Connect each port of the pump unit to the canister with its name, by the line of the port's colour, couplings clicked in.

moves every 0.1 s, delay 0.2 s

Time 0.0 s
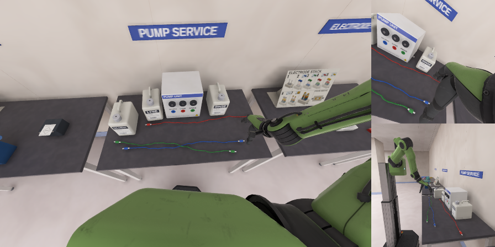C558 R573629323500600500506500600096t515488623i521606624m504606625r487607622e604516288 E504558

hold
Rm500498500
Ri498500500m500481499r500489501
Ri496500500m500456485r500458494
Ri495500500m502445462r502437467
Rm502459456r503450448
Ri498500500m502483469r502478458
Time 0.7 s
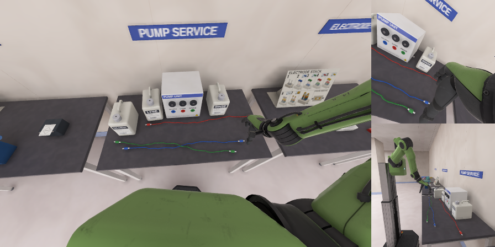C558 R573629323500600500506500600086t515488623i518605624m504572617r487576620e604516288 E504558

Rr501496480
Rm500499494r500499493
Rt500501500i500499500m500500496r500500494
R506500502501502501500t500509501i500491501r500501496
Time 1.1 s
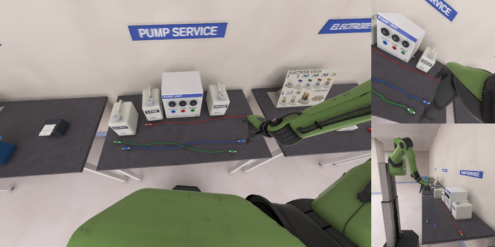C558 R573629323500600500506500600072t515488623i515605624m506544577r490539570e604516288 E504558

R516499506504505502500t500513501i500489501
R526498508506507502500t500515501i500485501
R533498509507508503500t500513500i500488500
R539498510508510503500t500507501i500492501m500500499
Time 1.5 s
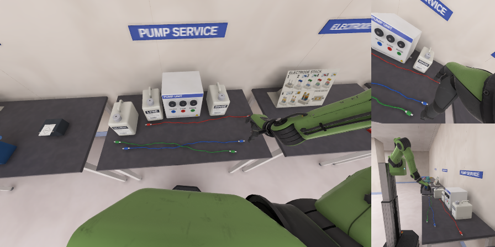C558 R579629326498600505513495599053t515501624i516593625m506544575r490540566e612520280 E504558

R543498510509512503500t501522499i501478499m500500497r500500498
R544497510510512503500t500508500i500493500m500500499r500500499
R545497510511512503500t501519497i501483497m500500498r500500498
R545498508511513503500t499490500i499511500m500500502r500500501
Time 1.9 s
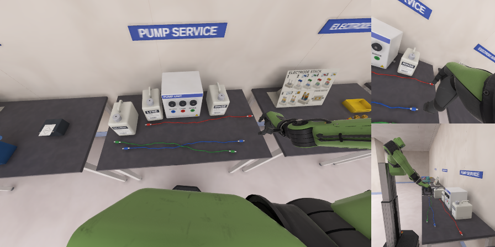C558 R597628331495598519529483594025t516519624i516573625m506544573r490540565e624532259 E504558

R545499507511513504500
R543500507512512503500
R541501508511512502500t500495500
R538501508510512502500
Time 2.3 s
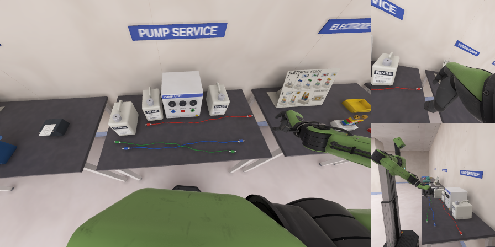C558 R617627336495593536547471583038t515511625i515583625m506544574r490540566e629551239 E504558

R534501508510511502500
R529502508509509502500
R523504507507508502500
R515503506504505501500
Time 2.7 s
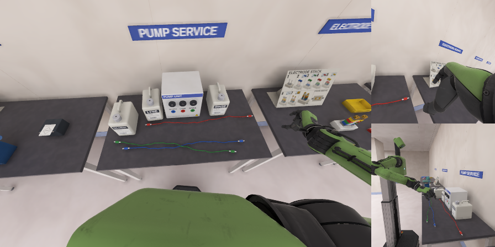C558 R631628339498588548560463571040t515509624i515584625m506544574r490540566e627565231 E504558

R506501504502502500500
hold
hold
hold
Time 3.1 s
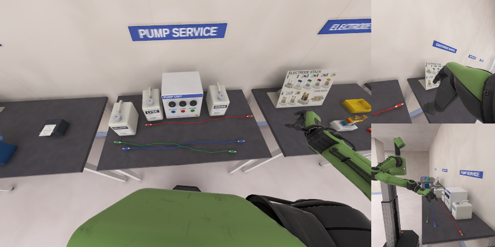C558 R636629341499585553564460565040t515509624i515584625m506544574r490540566e624576229 E504558

R500499500
hold
B500500504
B500500511
B500500520
R499500501 B500500528
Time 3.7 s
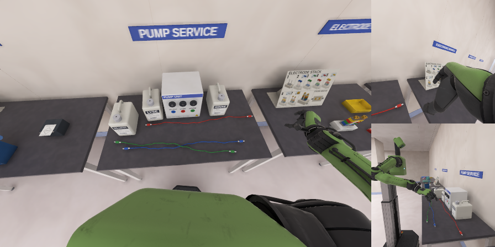C558 R636629341500585553564460565040t515509624i515584625m506544574r490540566e623576230 E504558

B500500535
R499500501 B500500541
B500500547
B500500553
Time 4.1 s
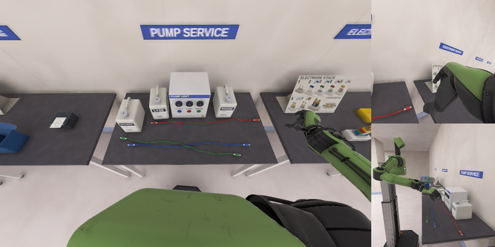C558 R636629341500585553564460565040t515509624i515584625m506544574r490540566e623576231 E504558

B500500559
R498499501 B500500565
B500500570
B500500573
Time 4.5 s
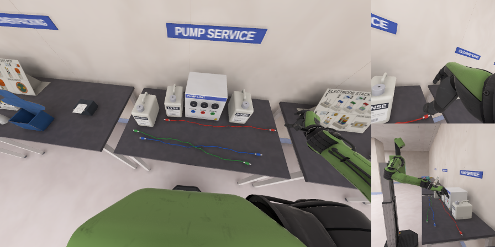C558 R636629341500585553564460565040t515509624i515584625m506544574r490540566e623577232 E504558

B500500576
B500500579
B500500581
B500500583
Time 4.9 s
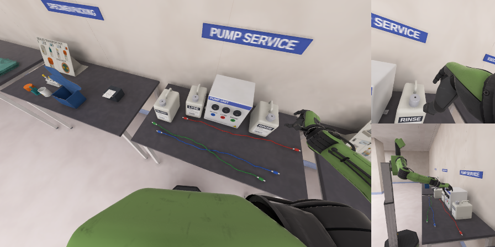C558 R636629341500585553564460565040t515509624i515584625m506544574r490540566e623576233 E504558

B500500583
B500500584
B500500583
B500500581
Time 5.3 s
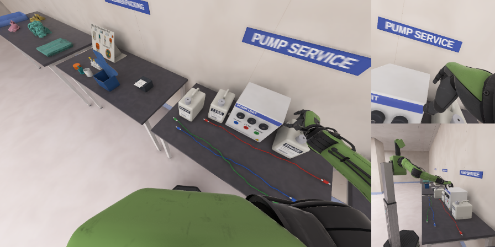C558 R636629341500585553564460565040t515509624i515584625m506544574r490540566e623576233 E504558

B500500578
B500500575
B500500572
B500500568
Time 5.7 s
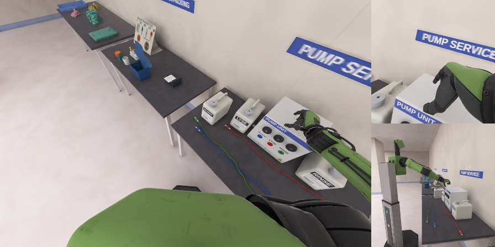C558 R636629341500585553564460565040t515509624i515584625m506544574r490540566e623576229 E504558

R500500500 B500500563
B500500557
B500500552
B500500546
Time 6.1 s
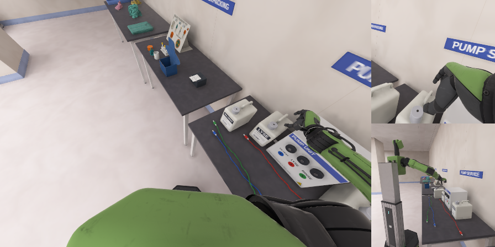C558 R636629341500585553564460565040t515509624i515584625m506544574r490540566e623576231 E504558

B500500538
B500500531
B500500524
R501500499 B500500517
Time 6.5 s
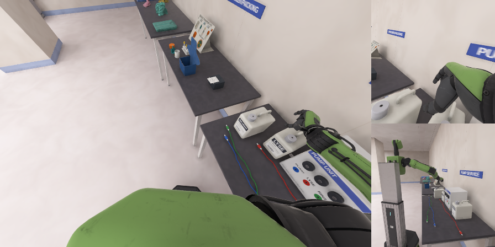C558 R636629341500585553564460565040t515509624i515584625m506544574r490540566e623577230 E504558

B500500509
hold
hold
hold
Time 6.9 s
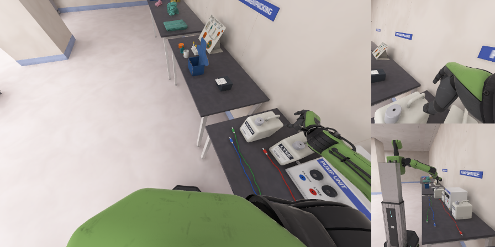C558 R636629341500585553564460565040t515509624i515584625m506544574r490540566e624576229 E504558

R500502500
R500507500e500508500
R499515500e500516500
R499523500e498525499
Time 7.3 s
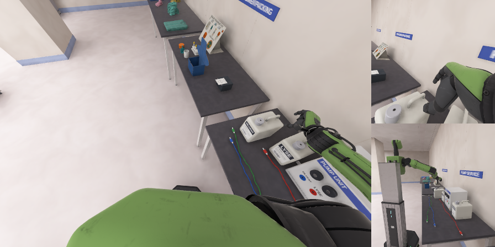C558 R636630341500585553564460565040t515509624i515584625m506544574r490540566e623578229 E504558

R500525501e497529499
R500523501e498526500
R499520501e500521500
R499519500e501518500
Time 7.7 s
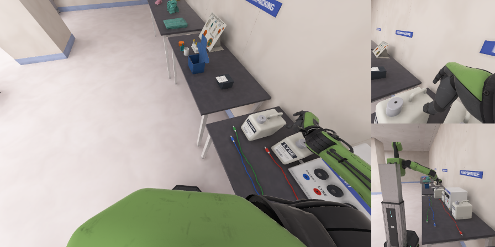C558 R636631341500585553564460565040t515509624i515584625m506544574r490540566e622580229 E504558

R500515500e504512501
R500507500e504504501
hold
hold
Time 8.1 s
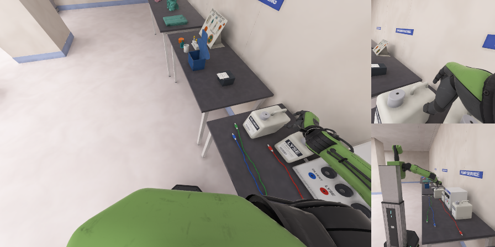C558 R636629341500585553564460565040t515509624i515584625m506544574r490540566e624577229 E504558

hold
hold
R498511496500502504500
R495523490500503508500
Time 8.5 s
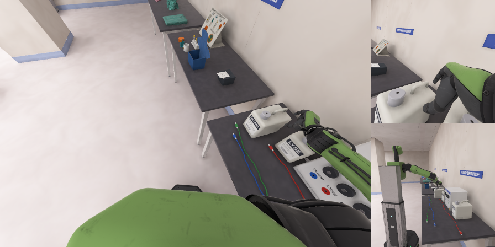C558 R636629341500585553564460565040t515509624i515584625m506544574r490540566e624576229 E504558

R493532486500504510500
R493537482500506512500
R492542479500507514500
R492545476500508515500
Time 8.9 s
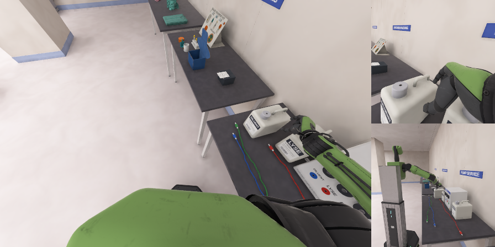C558 R633640337492585553572468562040t515509624i515584625m506544574r490540566e619585225 E504558

R493547475500509515500
R495548475500510515500
R500546477501510513500
R505542478501510511500
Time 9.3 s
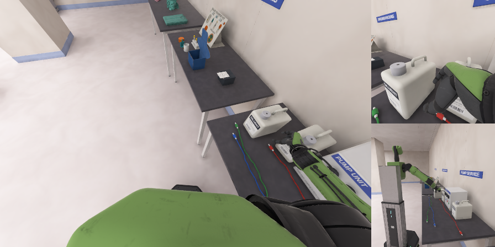C558 R630660326480581555584486552040t515509624i515584625m506544574r490540566e611597219 E504558

R510535480500510509500
R514526482500509507500
R515518485501507505500
R514512488501505504500
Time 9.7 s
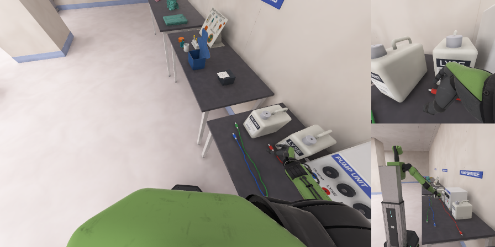C558 R633677317476577559592500538040t515509624i515584625m506544574r490540566e605604218 E504558

R508506494500503502500
hold
R500500501
hold
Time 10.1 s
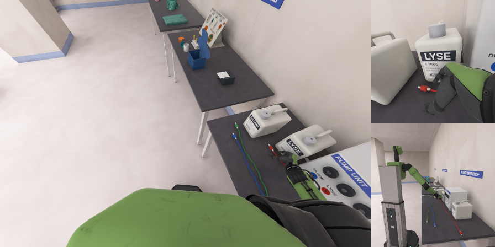C558 R638681313476575561595504532040t515509624i515584625m506544574r490540566e604605218 E504558

R500500501t500504500i500496500
R501502507500501499500t501511499i501490499m500500499r500500499
R503505514501502498500t500503500i500497500m501500500r500500501
R503506518501502498500t501514499i501487499m500500499r500500499
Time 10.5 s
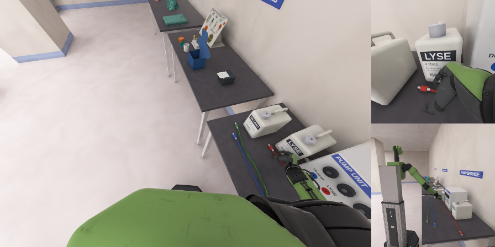C558 R638681314476575561595504532037t515511624i515582625m506544574r490540566e603606219 E504558

R502508519501502498500t499497500i499503500m500500501r500500501
R501510515
R499512509
R500511505500501500500i500506500
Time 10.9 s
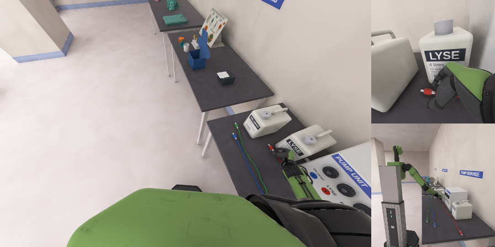C558 R639684321480575563596501529026t515519624i515575625m506544574r490540566e599612227 E504558

R501511503i500507500
R500508501i500508500
Ri500509500
Ri500510500
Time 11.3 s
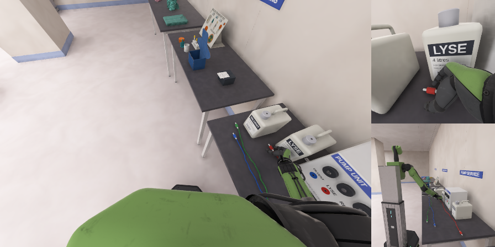C558 R640688325482575564596500528031t515513624i515575625m506544575r490540566e597615232 E504558

hold
Rt500505500i499498500
Rt500513500i499489500
Ri499488500
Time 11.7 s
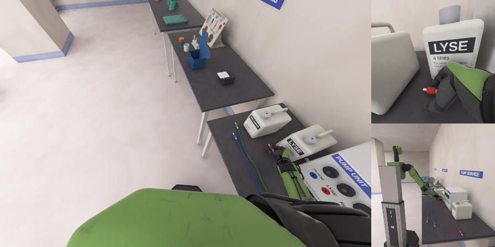C558 R639689325482575564596500528033t515514624i516580626m506544575r490540566e596615232 E504558

Rt501505500i501495499m500500499r500500499
Rt502517496i503482495m500500497r500500498
R499500499t501500500i500498500m500500499r500500499
Rt501512497i501485496m500500499r500500499
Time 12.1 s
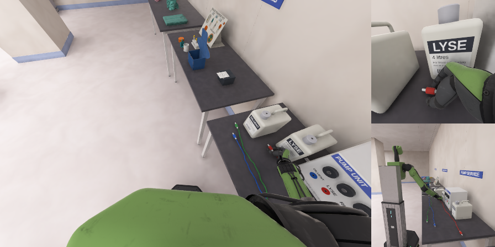C558 R639689324481575563596500528013t515527624i516566624m506544574r490540565e596615231 E504558

Rt499494502i498506502m500500502r500500501
hold
Rt499493502i499509502m500500501
Rt500497501i500503501
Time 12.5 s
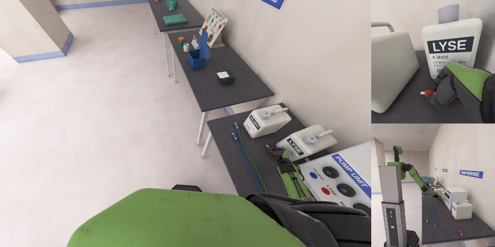C558 R638689324481575563596500528007t516531623i516561624m506544574r490540565e596615231 E504558

Ri500501500
hold
Rt500501500
R501502500501499499500
R501504499502498499500
R500505500
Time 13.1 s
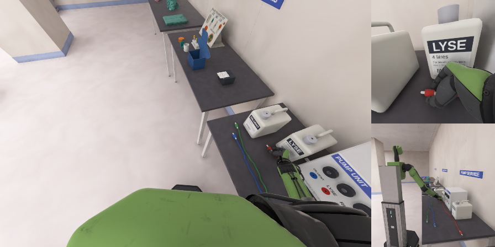C558 R639689324481575563596500529014t515527625i515567625m506544574r490540566e596615231 E504558

R500505501501499500500
hold
hold
Rt498499499
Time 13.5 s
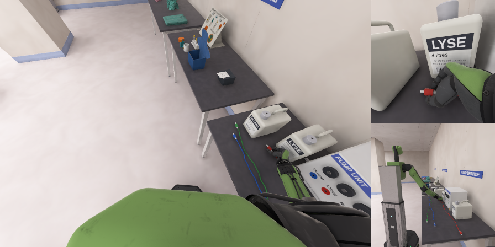C558 R639691324480574565595499531013t517528625i515567625m506544574r490540566e595616232 E504558

Rt497499499
Rt498504500i500497500
Rt498504500i500496500
R500502500
Rt498505500i500496500
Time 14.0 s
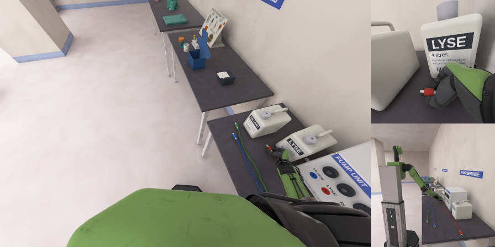C558 R639691324480574565595499531010t517529624i515565625m506544574r490540566e595616232 E504558

Ri500496500
Rt498504500i500496500
Rt499508497i501492497
Rt501523491i504478491m500500497r500500497
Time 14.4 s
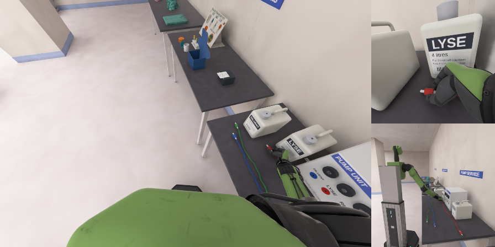C558 R639691324480573565595499531007t517531625i515562626m506544574r490540566e595616232 E504558

Rt503535483i507468483
Rt503537481i507466481m500500497r500500497
Rt503538480i507464479m500500497r500500497
Rm500500497
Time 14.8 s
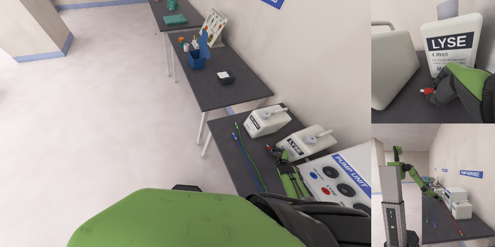C558 R639691324480573565595499531003t517534624i516560625m506544571r490540563e595616232 E504558

Rt503537481i507465480m500500497r500500497
Rt502534483i506467482m500500497r500501497
R501496500t502532485i506469484m500500497
R501489500t501530486i505471485m500500497r500501498
R501481500t501523490i504477490m500500497r500501498
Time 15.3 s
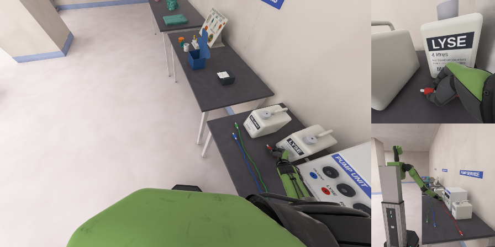C558 R639691324480574565595499531003t517534624i516560625m507544567r490541559e595616232 E504558

R500476499t500515495i502485495m500500497r500501497
R499470500t500511496i502489496
R498468501499499499500t500514495i502487495m500501498r500501499
R493471503496497495500t501517494i503483494m500501499
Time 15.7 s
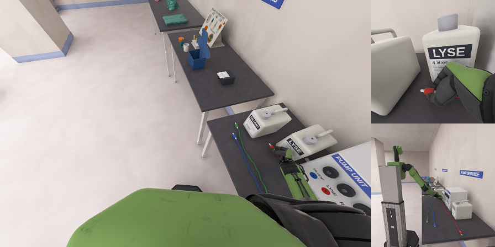C558 R639682324480574564595499531004t517533624i516560625m507544563r490542556e601610226 E504558

R488477504493495492500t502524491i505477490m500501500
R485482505491493489500t503531486i506470485
R485485505490492488500t503535483i507466482
R487484505490492487500t503533484i507467483
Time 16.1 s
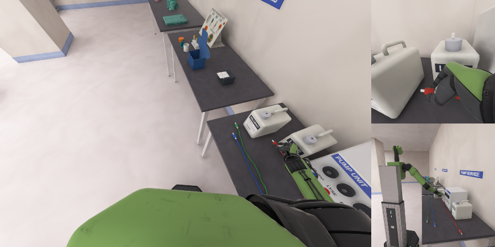C558 R636671325484580558593493536004t517534624i515560625m507545562r490543555e606604222 E504558

R489482505490493487500t502526489i505474488m500500499r500501499
R492480506490493486500t501518494i503482493
R494478506490493486500t501516495i503484494
R498476506490494486500t501515495r500500501
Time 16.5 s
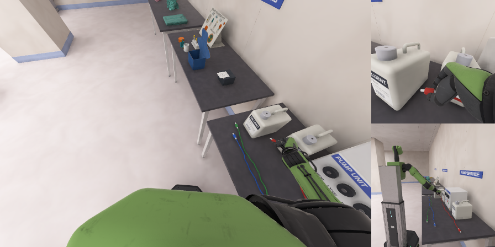C558 R631664326495590543586482548004t517534624i516560625m507545562r490544555e607603223 E504558

R502475507490494485500i503485495m500500501
R506474508490494485500
R510474508490496485500t501516494i502484494
R514474508490497486500
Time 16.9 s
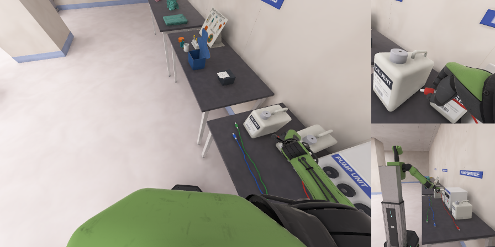C558 R632653329512595530575472559005t517533624i516560625m507545562r490544555e610600227 E504558

R517474508489497486500
R520476507488498486500t501518494i503483494
R523477507487498487500
R525478506486498487500t501520493i503481492
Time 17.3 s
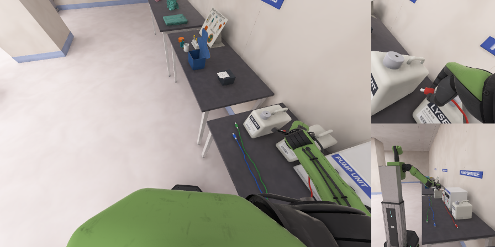C558 R639642332532594515566467568005t517533624i516560625m507545562r490544555e611600234 E504558

R525478504486499488500
R524479502486499490500t502524491i505477490
R522480501486499491500t502528488i505473487
R519482499486499493500t501521492i504480492
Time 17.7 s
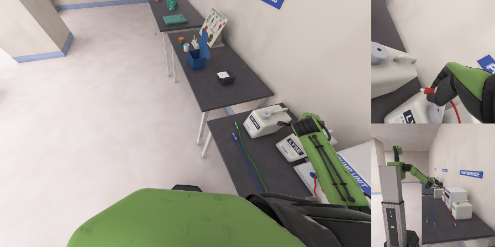C558 R649634333546589500559470575004t517533624i516560625m507545562r490544555e611599240 E504558

R516484498488499494500t500517494i503483494
R513485498490499495500
R511487498491499496500
R506492498i503483494
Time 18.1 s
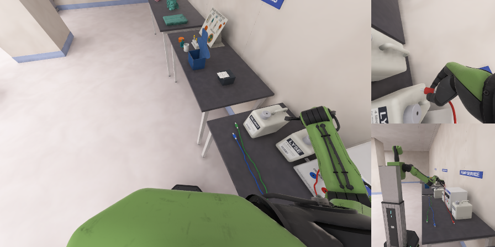C558 R658625333557581482554480582005t517533624i516560625m507545562r490544555e612598248 E504558

R502497499498500499500
hold
hold
hold
